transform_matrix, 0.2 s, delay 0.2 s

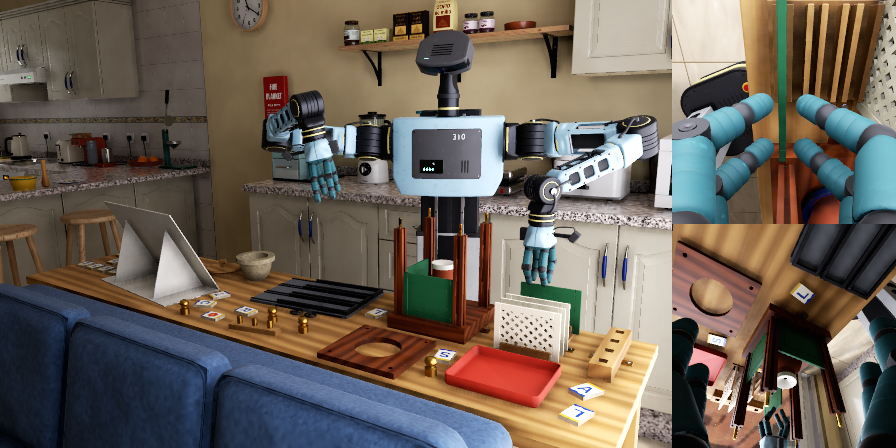R 409 -274 340, -3 21 -98, -99 -16 0, 112, tips 19 -66 131, 19 66 131, -19 66 131, -19 -66 131. L 363 245 127, 0 0 -100, 93 -37 0, 15, tips 18 16 131, 19 -15 131, -19 -15 131, -19 16 131. Base. Camera 1811 119 556, -95 -25 -20, -25 97 -2
right matrix: 0.153 -0.988 -0.032 0.409 -0.966 -0.156 0.205 -0.274 -0.208 -0.001 -0.978 0.340; gripper: 0.112; thumb: 0.019 -0.066 0.131; index: 0.019 0.066 0.131; middle: -0.019 0.066 0.131; ring: -0.019 -0.066 0.131
left matrix: 0.366 0.931 -0.002 0.363 0.931 -0.366 0.003 0.245 0.002 -0.003 -1.000 0.127; gripper: 0.015; thumb: 0.018 0.016 0.131; index: 0.019 -0.015 0.131; middle: -0.019 -0.015 0.131; ring: -0.019 0.016 0.131
base: 0.000 0.000 0.000

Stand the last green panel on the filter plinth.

right matrix: 0.153 -0.988 -0.032 0.409 -0.966 -0.156 0.206 -0.274 -0.208 0.000 -0.978 0.340
left matrix: 0.359 0.933 -0.001 0.363 0.933 -0.359 0.002 0.245 0.001 -0.002 -1.000 0.107; gripper: 0.003; thumb: 0.018 0.010 0.131; index: 0.019 -0.008 0.131; middle: -0.019 -0.008 0.131; ring: -0.019 0.009 0.131
